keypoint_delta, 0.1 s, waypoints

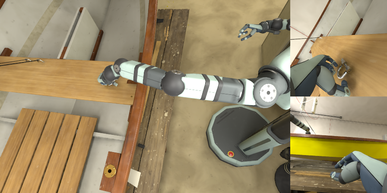R 386 948 745, -75 44 -50, -66 -57 49, 6, tips 12 26 104, 13 52 105, 5 37 62, -8 34 55. L -350 814 450, 0 100 -1, 90 -1 -43, 30, tips 13 -10 91, 13 -69 92, 6 -37 62, -9 -34 55. Camera 1917, -18 90 40, 98 19 0

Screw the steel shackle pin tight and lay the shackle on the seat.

R500500501503502496497498501t500500500i499501501m500499500r500500500 L503445501505501498496500502t500500500i500500500m500500499r500500500
